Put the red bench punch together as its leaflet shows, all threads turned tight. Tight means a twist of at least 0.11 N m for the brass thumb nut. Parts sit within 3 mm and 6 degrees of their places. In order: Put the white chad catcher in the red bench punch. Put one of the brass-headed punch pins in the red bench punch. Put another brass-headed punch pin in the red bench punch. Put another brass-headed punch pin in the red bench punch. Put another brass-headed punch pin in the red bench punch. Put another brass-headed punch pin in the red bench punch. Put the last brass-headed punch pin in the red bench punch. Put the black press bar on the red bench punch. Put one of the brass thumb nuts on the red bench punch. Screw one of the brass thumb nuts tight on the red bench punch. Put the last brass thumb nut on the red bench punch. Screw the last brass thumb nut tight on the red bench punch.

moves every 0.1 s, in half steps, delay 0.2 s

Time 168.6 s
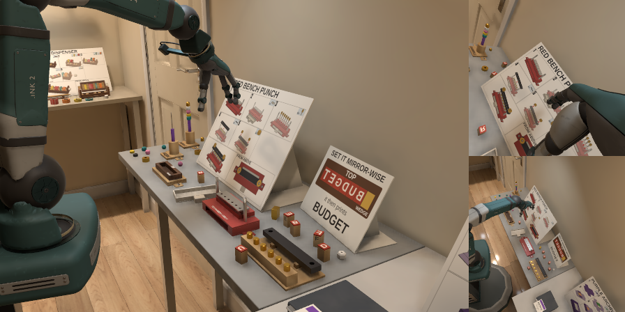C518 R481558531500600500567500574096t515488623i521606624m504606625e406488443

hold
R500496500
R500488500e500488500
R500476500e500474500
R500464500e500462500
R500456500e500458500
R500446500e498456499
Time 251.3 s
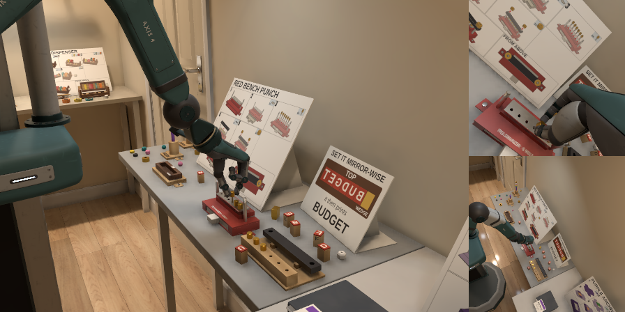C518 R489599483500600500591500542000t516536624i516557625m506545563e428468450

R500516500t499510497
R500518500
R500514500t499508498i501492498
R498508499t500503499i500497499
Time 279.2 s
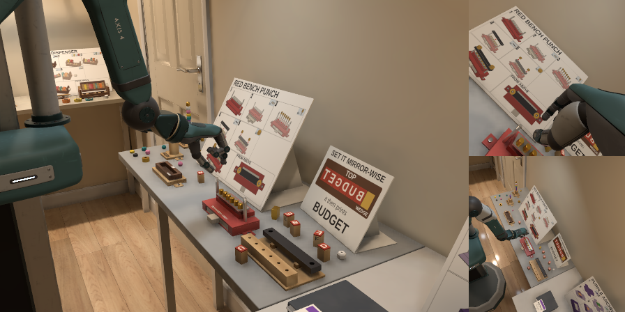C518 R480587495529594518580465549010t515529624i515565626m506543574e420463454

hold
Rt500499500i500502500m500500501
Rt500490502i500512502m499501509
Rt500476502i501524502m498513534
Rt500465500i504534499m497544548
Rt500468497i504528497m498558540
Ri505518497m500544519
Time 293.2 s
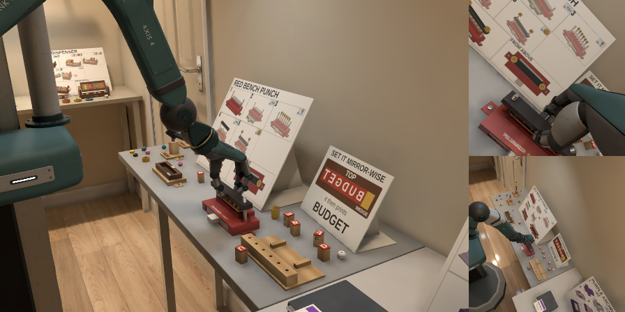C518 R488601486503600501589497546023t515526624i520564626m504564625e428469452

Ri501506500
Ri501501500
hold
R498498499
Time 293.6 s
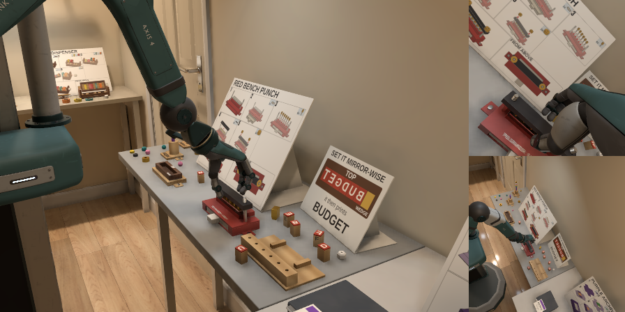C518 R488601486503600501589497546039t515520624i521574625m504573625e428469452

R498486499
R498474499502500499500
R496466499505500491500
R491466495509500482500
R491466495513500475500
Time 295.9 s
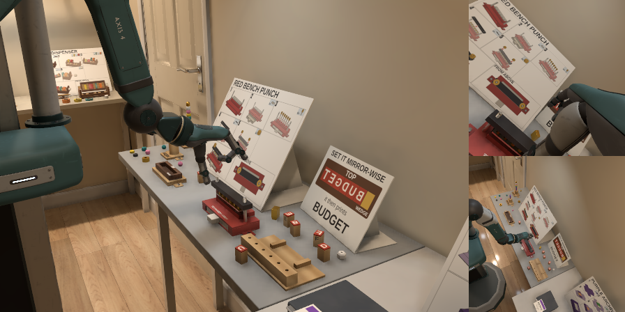C518 R486586485533593516583464542066t515492624i516603624m506544583e423463449

hold
hold
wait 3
R490506508504498495500t500503501i500494501
R481512517505494489500t500512502i500482502
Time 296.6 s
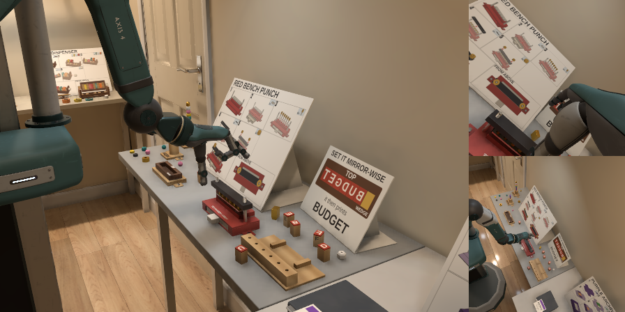C518 R486586485533593516583464542072t515487623i515606624m506544574e423463449

R467520530509490484500t500511501
R453528541512488480500t500513500i500486500
R445534547515484477500t500510500i500489500
R442536551515484475500t500511500i500488500
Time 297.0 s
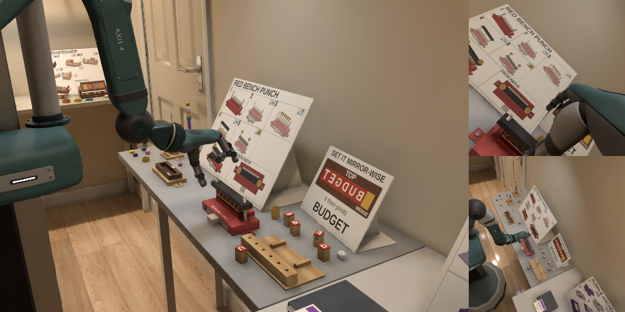C518 R481588489539589522577455544053t516498625i515589626m506544574e425466452

R445534549517484476500t500513500i500488500
R450530546516484480500t500511500i500490500
R459524536513488485500t500510500i500495500
R472518526510492488500t500509500i500497500
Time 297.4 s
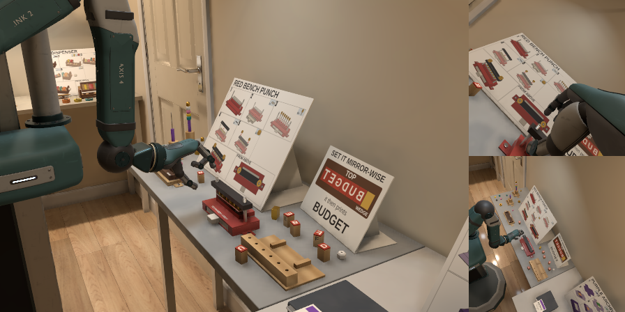C518 R471595499550579536564438546033t516512625i515575625m506544574e430480464

R486508513506496493500t500501500i500496500
Rt500506499i501490498m500500498
R498500501t500501500i500498500m499500500
Rt500509498i500494498m500500499
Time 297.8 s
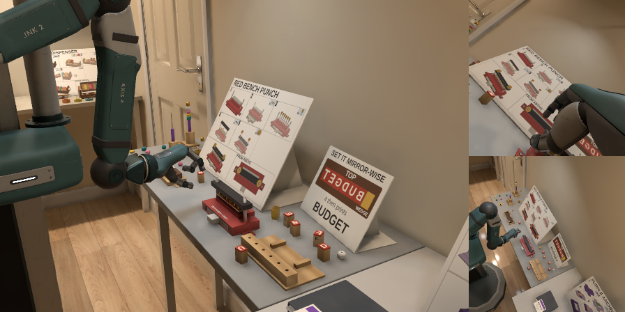C518 R466597504554573543557432546022t515520625i516570625m506544574e432490471

Rt500501500i499505501m500500501
B495500500
B486500500
B475500500
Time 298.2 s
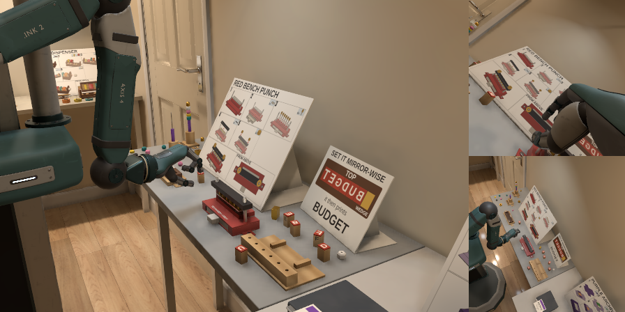C518 R466597504553573543557432546015t516525624i516567625m506544574e432490472

B465500500
B456500500
B448500500
B441500500
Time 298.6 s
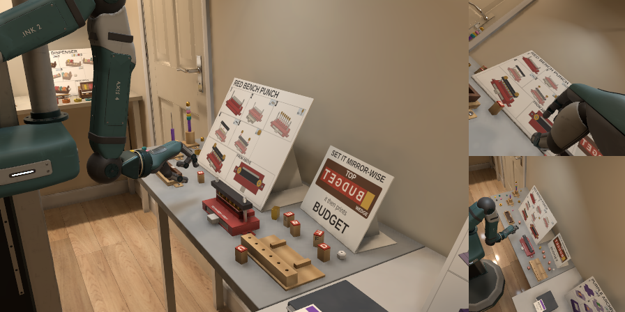C518 R461597514553573543557432546019t515523624i515570625m506544574e428490480

B435500499
B431500499
B429500500
B428500500
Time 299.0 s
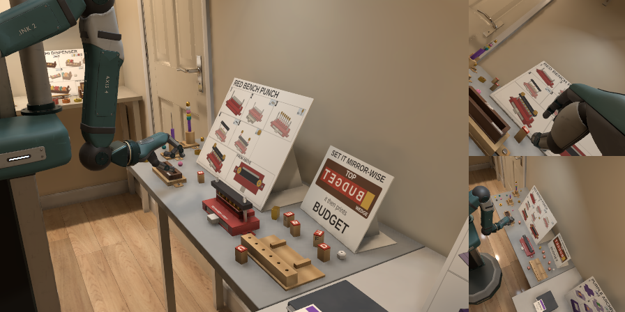C518 R449597535553573543557432546019t515523624i515570625m506544574e417490500

B428500500
B430500500
R500500500 B434500500
B440500500
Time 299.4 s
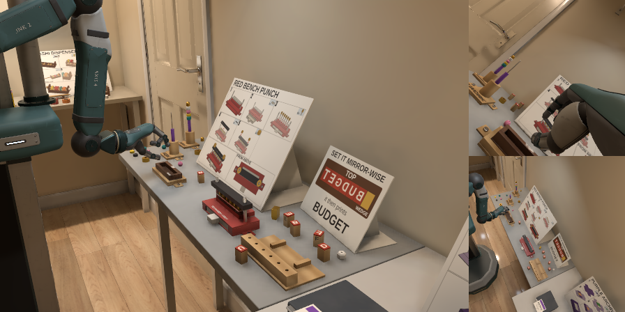C518 R435597561553573543557432546019t515523624i515570625m506544574e403490526

B446500500
B454500500
B463500500
B473500500
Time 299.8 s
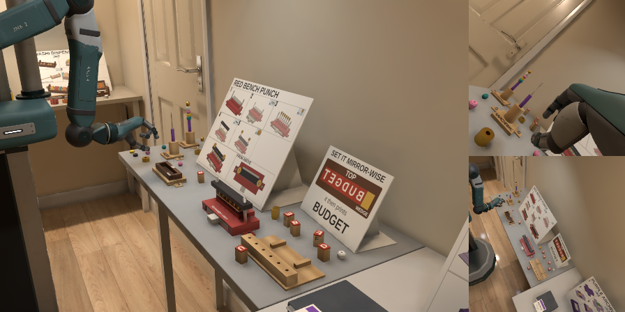C518 R424597583553573543557432546019t515523624i515570625m506544574e391490548

B483500500
hold
hold
hold
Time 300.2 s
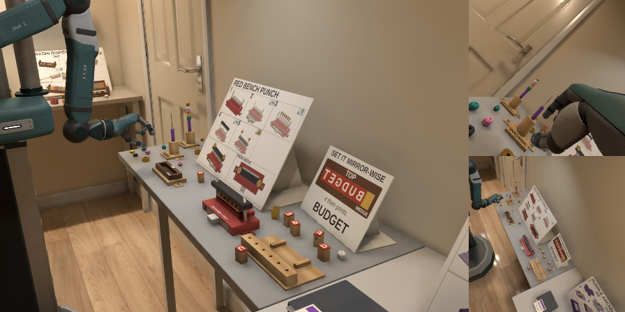C518 R419597592553573543557432546019t515523624i515570625m506544574e385490559

hold
hold
hold
hold
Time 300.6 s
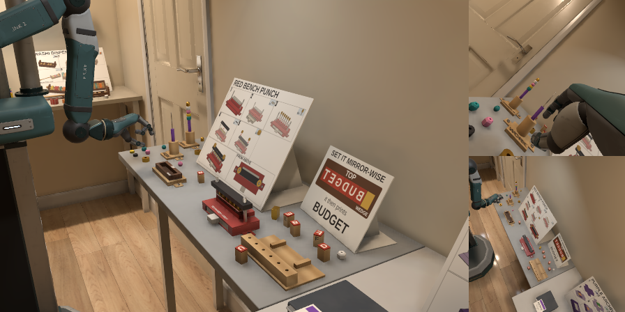C518 R419597592553573543557432546019t515523624i515570625m506544574e385490559

R500500500497500503500
R499502502493500511500
R499502504487500517500
R499502504482498520500
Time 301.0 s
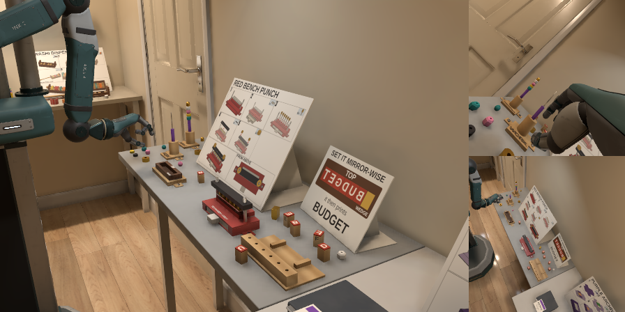C518 R419598592552574542558433547019t515523624i515570625m506544574e385490559

R499504504479498523500
R500504506478500527500
R500504506477500529500
R498504506477500529500
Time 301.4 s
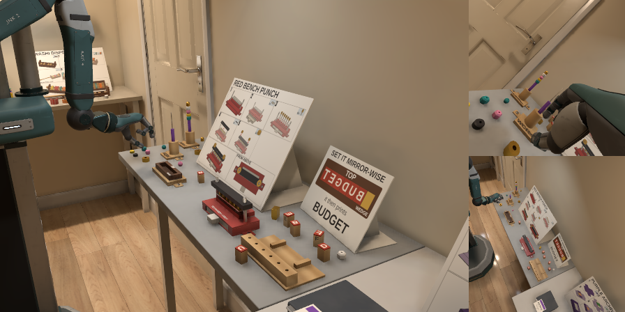C518 R418599592540586532566449555019t515523624i515570625m506544574e381481557

R499504504478498527500
R500504506478498527500
R500506506478498527500
R500508506478500527500
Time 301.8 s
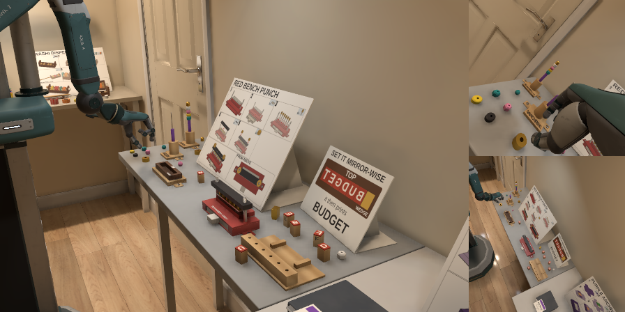C518 R418601593522596518574472561019t515523624i515570625m506544574e376472553

R501520504479500525500
R501532504482498520500
R499538502489498511500
R498536499496500505500
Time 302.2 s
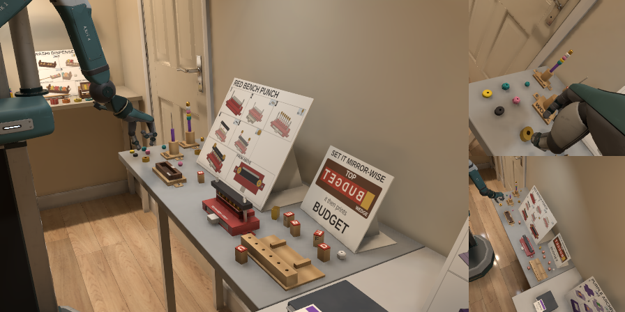C518 R417604593504600503577495564019t515523624i515570625m506544574e373469552

R498522499
R500508500
hold
hold
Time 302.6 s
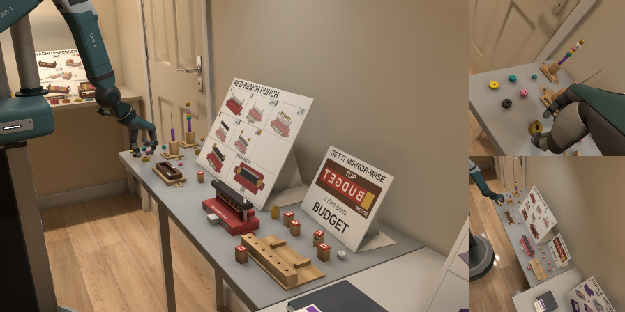C518 R417610594500600500577500564019t515523624i515570625m506544574e376474554

R500510500
R498518499
R498522499
R500520500
R500514500
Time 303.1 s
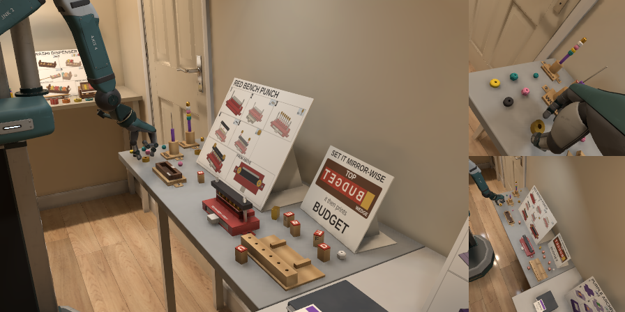C518 R417613594500600500577500564019t515523624i515570625m506544574e377475555

hold
hold
Rt500505500i500495500
hold
Ri500495500
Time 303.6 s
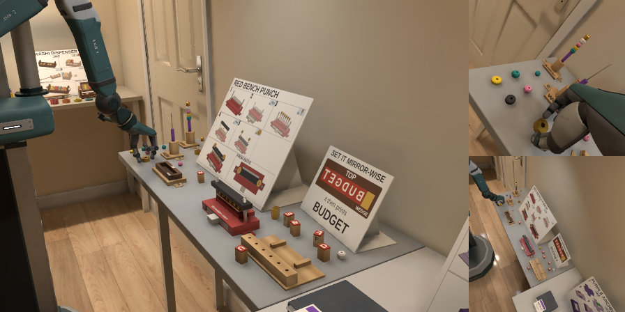C518 R417615594500600500577500564019t515523624i515570625m506544574e378478556

R499502498t499504500i500494500
Ri500494500
Rt500499500i500496500
Rt501504499i501494498
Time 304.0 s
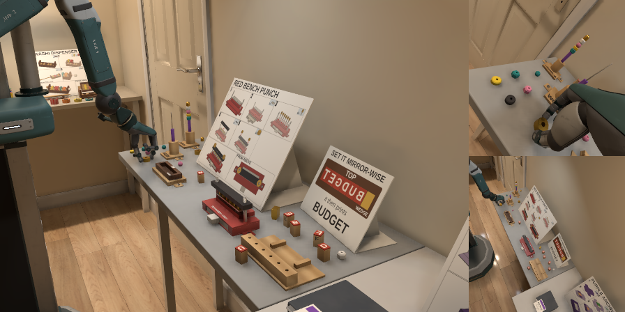C518 R417615594500600500577499564012t515528624i515566626m506544574e378478556

Rt502509498i502490497m500500497
Rt501514496i502487495
Rm500500497
Rt501514496i502488496m500500497
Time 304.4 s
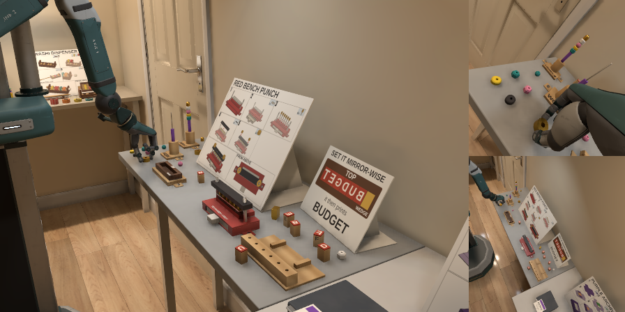C518 R417615594500600500577499564011t515528624i515563625m506544574e378478556

Rt501513497m500500497
Rm500500497
R500498500
R500484500m500500497
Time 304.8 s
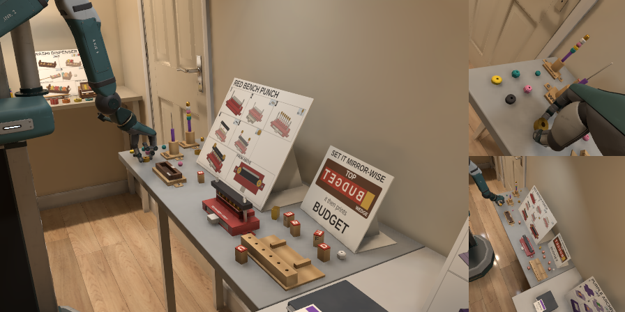C518 R417615594500600500577500564010t515529624i516563625m506544570e378478556

R500464500
R498438499
R503424497m500500497
R520422479500506500500
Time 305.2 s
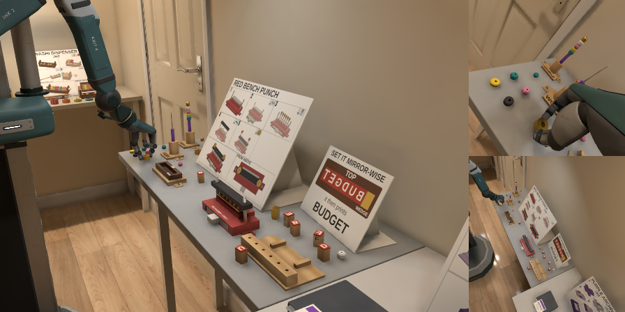C518 R417611594500600500577500564010t515529624i516563625m506544566e377475555

R539434457500514500500
R557460435500520500500t502513497i501488497m500501499
R572484420500524500500
R580498412500526500500
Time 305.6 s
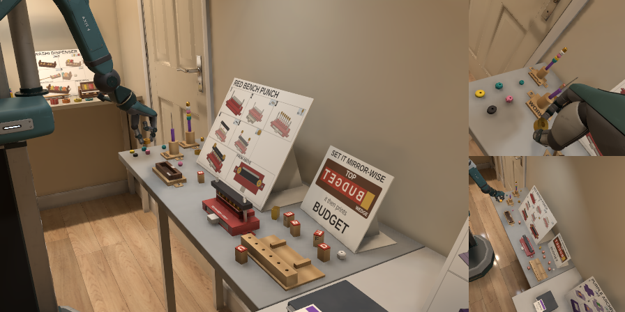C518 R421597589500600500579500561010t515529624i516563625m507544564e371464546

R580502412500526500500
R579500410498524499500
R577500407498524499500
R575498407500524500500
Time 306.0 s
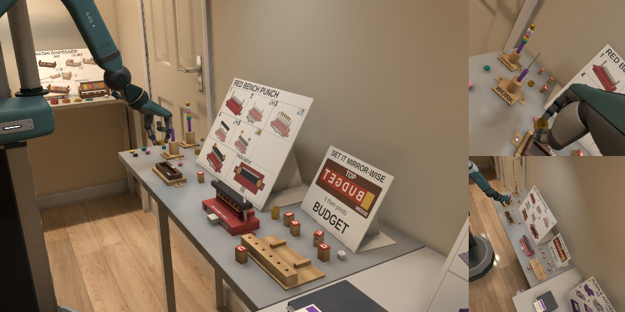C518 R435595573500600501589500546010t515529624i515564626m507545563e376464538

R573496402500524500500
R567492398498524499500
R560492396498522499500
R556492395501522498500
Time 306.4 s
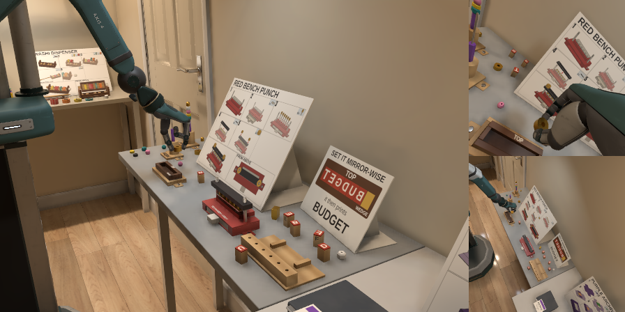C518 R451594555500600500595500530010t515529624i515564626m507545563e382466529

R556490393501522498500
R554490393500522500500
R554488393500522500500
R552490394500520500500
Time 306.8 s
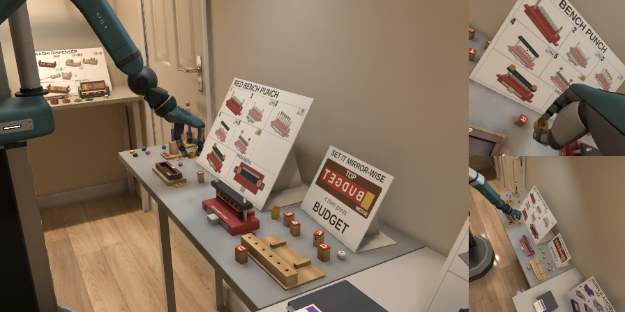C518 R463593535500600500599500514010t515529624i515564626m507545563e386467520

R551490396499518498500
R547490403499518498500
R542494416500516500500
R528504443
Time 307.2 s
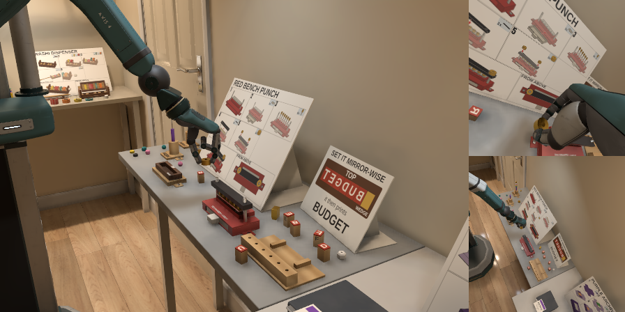C518 R474591514500600500600500499010t515530624i515564626m507545563e389470511

R512518472498504499500
R503516490
hold
hold
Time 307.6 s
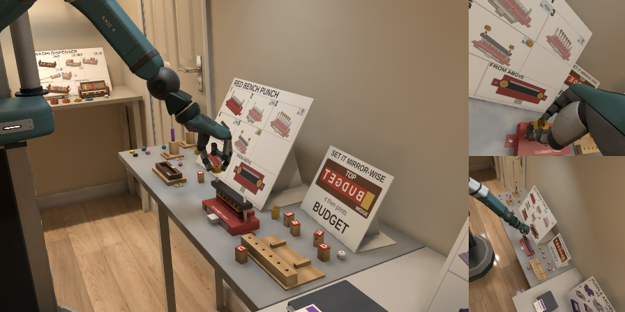C518 R480592502500600500600500492010t515530624i515564626m507545563e392474506

hold
R499504496
R498510493
R499514496
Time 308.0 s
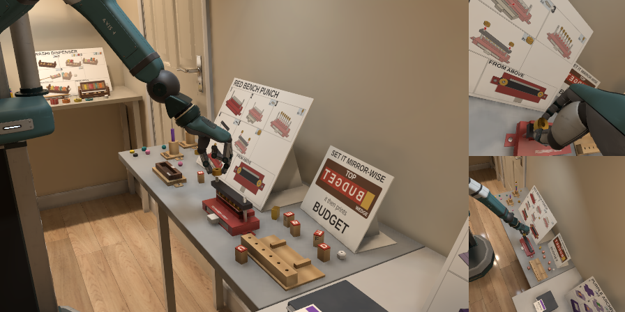C518 R480593502500600500600500492010t515530624i515564626m507545563e392475505

R499514498
hold
hold
R500500500
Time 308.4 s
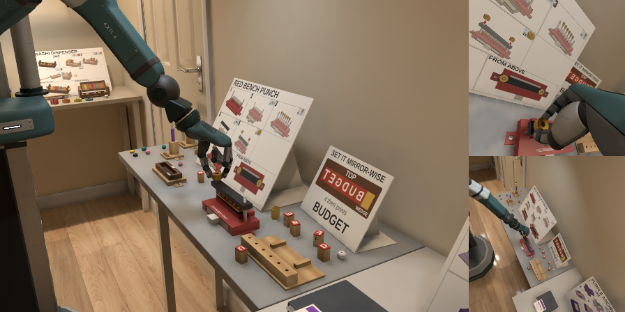C518 R480595501500600500600500492010t515529624i515564626m507545563e393476505

hold
hold
R500502500
R500504500502502499500t503513496
R500502500504506499500
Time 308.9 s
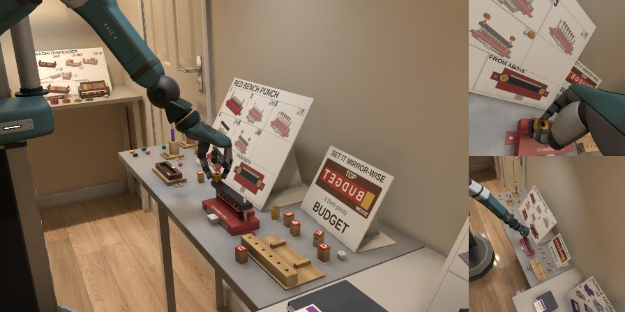C518 R480596501500600500600500492010t515529624i515564626m507545563e393476505

R499500498507510498500
R499500498513518497500
R499500496518524497500
R499502496520528495500
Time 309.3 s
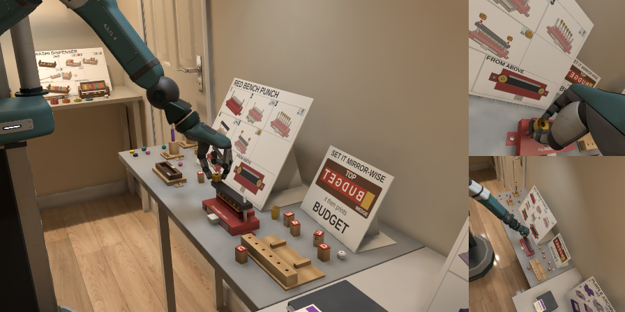C518 R480596501501600502599500488010t516529624i515563626m507545563e394476505

R497502495521530493500
R497502495521530493500
R497502495521530491500
R497502497522528489500
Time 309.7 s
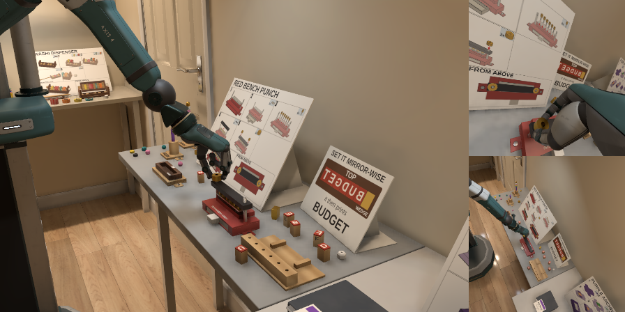C518 R480596501506599515595499469010t516529624i515563626m507545563e393476504

R497502497522528489500
R497502497522528487500
R495502496521526485500
R495502496521526483500
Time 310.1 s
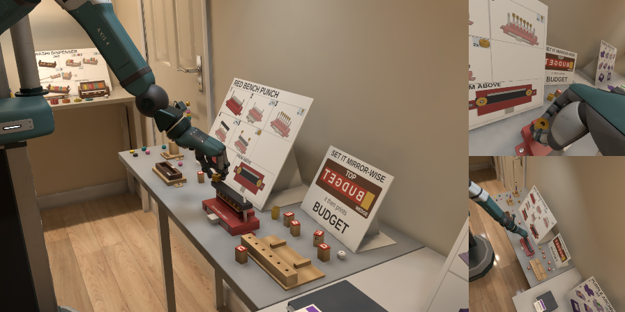C518 R480596500517594528587499450010t516529624i515563626m507545563e393476503

R495504496521524483500
R495504496521522483500
R495502496519520483500
R496502499516516486500
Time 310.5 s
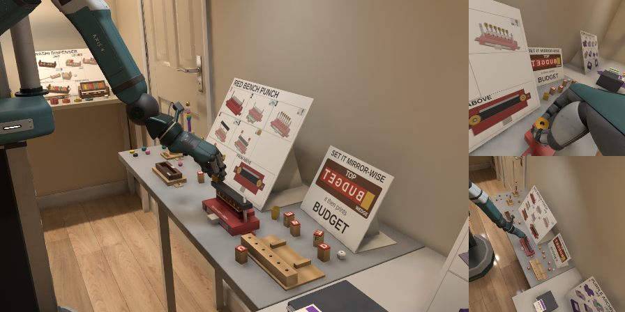C518 R479596500533586538576499435010t516529624i515564626m507545563e394477502

R498502499511510491500t501510497i502490497
Rt500503499i500497499
R500500500502502499500t500499500i500501500
R500500500t500497500i499503500
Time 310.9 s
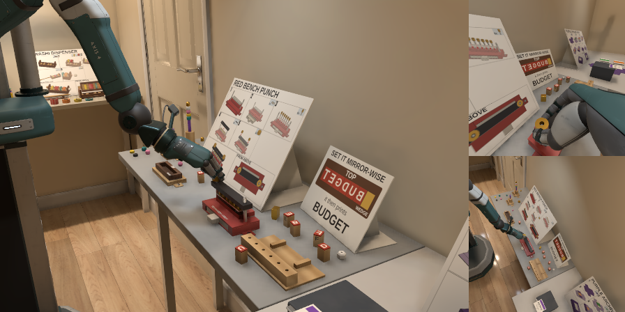C518 R479596500546578543568500427010t516529624i515564626m507545563e395479502

Rt501495500i500505500
Rt500483500i500518499m500498503
Rt499486500i500515500m500498505
Rt499490500i500510500m500498508
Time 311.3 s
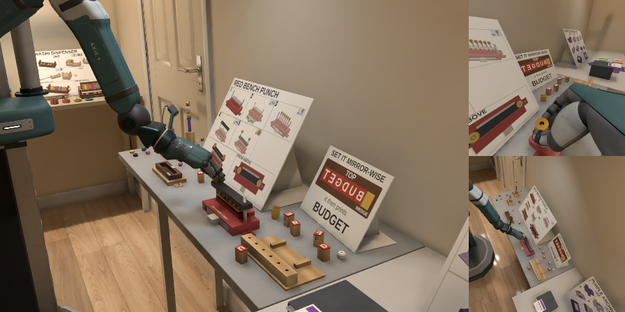C518 R479596500547577543567500426014t516526624i515567626m507545563e395479502

Rm500500506
Rm500501506
hold
R498500499496496501500t500501500
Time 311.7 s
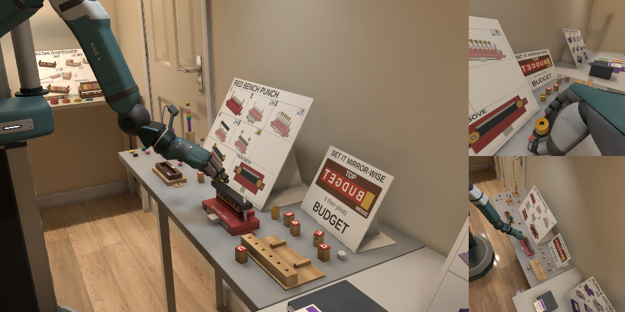C518 R479597500547577543567500426034t515513624i515581626m507543570e395479502

R499500498489492501500
R497500497483488502500
R497500497479484500500
R494500498475480501500
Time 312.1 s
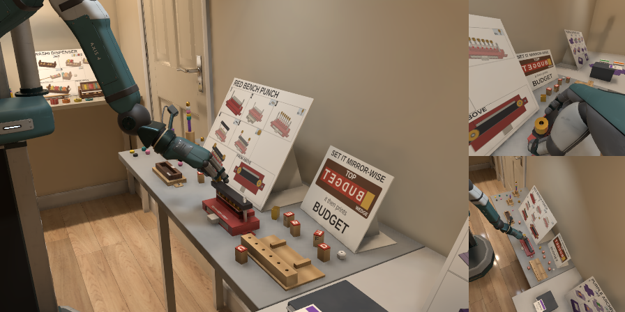C518 R479597500545579542569498428034t515513624i515581626m507544574e395479502

R494502498472478503500
R495502496472478503500
R497502497473480501500
R496500499473480501500
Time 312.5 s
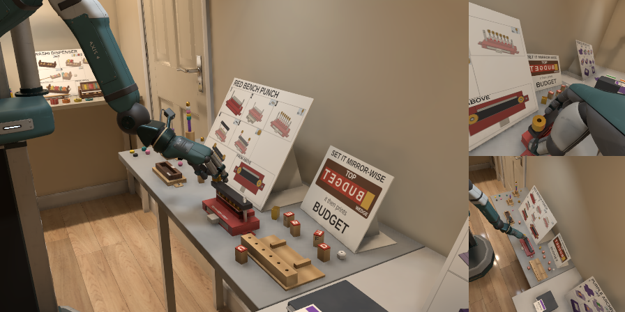C518 R478597499540586533578487439034t515513624i515581626m507544574e394478502

R494500498472478503500
R494500498472478503500
R494502498472480503500
R496502499472480503500
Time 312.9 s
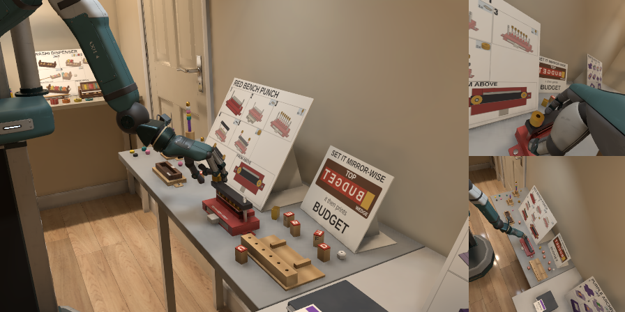C518 R477598498534592521587478455034t515513624i515581626m507544574e394478502

R496502499472480503500
R494502498475480501500
R494502498477482502500
R496500499481486501500
